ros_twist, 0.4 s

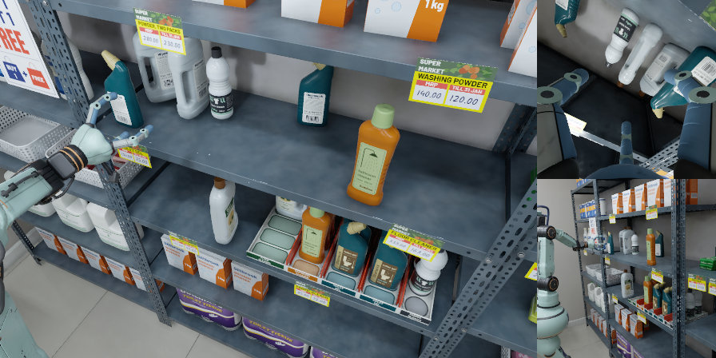R 539 177 519, 99 -12 0, 12 99 0, 116, tips 0 -66 147, 57 33 147, -57 33 146. Base. Camera -36 -462 1071, 66 30 -69, 41 -91 0

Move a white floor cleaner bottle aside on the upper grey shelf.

twist: {linear: {x: 0.000, y: 0.000, z: 0.000}, angular: {x: 0.00, y: 0.00, z: 0.00}}
gripper: {position: 0.116}
thumb: {thumb_x: 0.000, thumb_y: 0.000, thumb_z: 0.000}
index: {index_x: 0.000, index_y: 0.000, index_z: 0.000}
middle: {middle_x: 0.000, middle_y: 0.000, middle_z: 0.000}
cmd_vel: {linear: {x: 0.007, y: 0.091}, angular: {z: 0.003}}
